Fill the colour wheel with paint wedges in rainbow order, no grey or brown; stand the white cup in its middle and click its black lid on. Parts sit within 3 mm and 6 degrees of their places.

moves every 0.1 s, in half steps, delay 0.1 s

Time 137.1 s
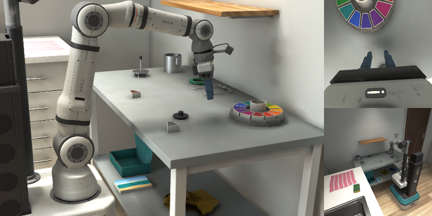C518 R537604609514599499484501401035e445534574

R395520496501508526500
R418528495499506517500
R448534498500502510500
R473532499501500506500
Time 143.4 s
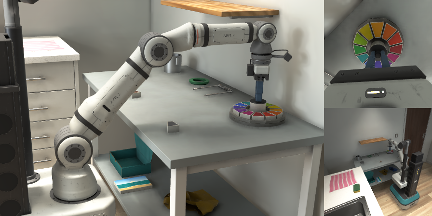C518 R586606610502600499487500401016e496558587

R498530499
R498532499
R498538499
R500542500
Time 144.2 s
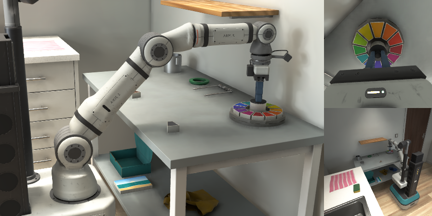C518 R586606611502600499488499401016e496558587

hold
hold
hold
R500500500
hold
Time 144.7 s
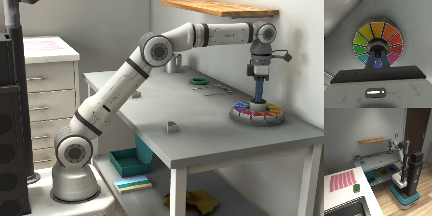C518 R586606611502600499488500401016e496558587

hold
hold
R500500500500500500519
hold
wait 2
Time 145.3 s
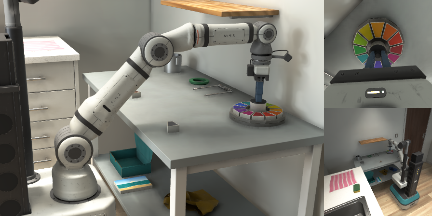C518 R586606611501600499488499401023e496558587

hold
hold
hold
R498490499500500503500
R498478499
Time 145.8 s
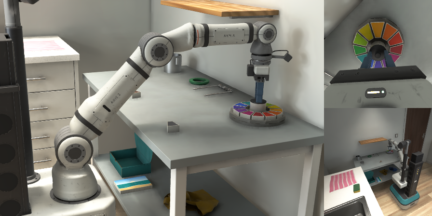C518 R586606611501600499488499401035e496558587

R498460499
R496444499
R485434496502506494500
R470432493504514485500
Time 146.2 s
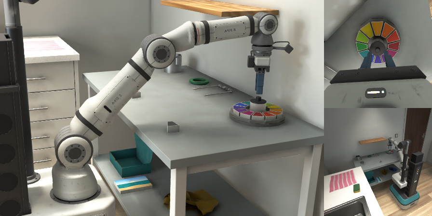C518 R585596610501600500486500401035e497559587

R457442487510522477500
R452466486513528472500
R455488486515530471500
R458496488515530471500
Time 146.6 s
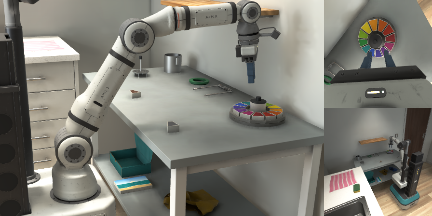C518 R576588608520598506470512405035e475543581

R461500488515526474500
R461502488515524477500
R466504489513518482500
R473508492508510489500
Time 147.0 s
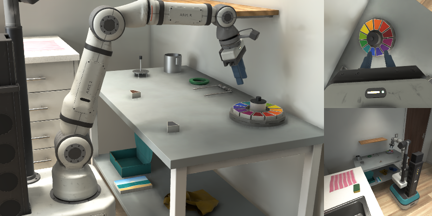C518 R569588606537592510458526413035e460537576

R486508495504504495500
R496504499501502498500
R500500500
hold
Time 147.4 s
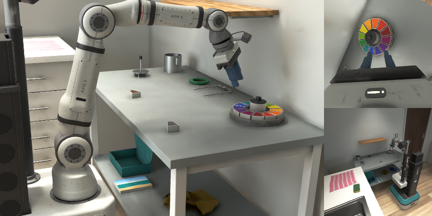C518 R566590605540591512457530415035e453535574

hold
hold
hold
hold
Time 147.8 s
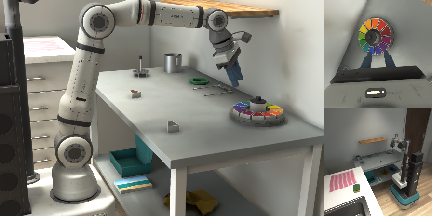C518 R566590605540591511457530415035e453535574

hold
hold
hold
hold
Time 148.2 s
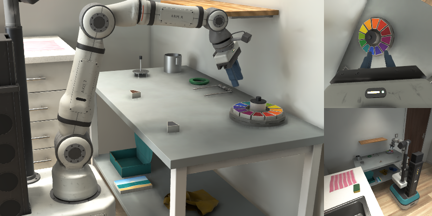C518 R566590605540591511457530415035e453535574

done
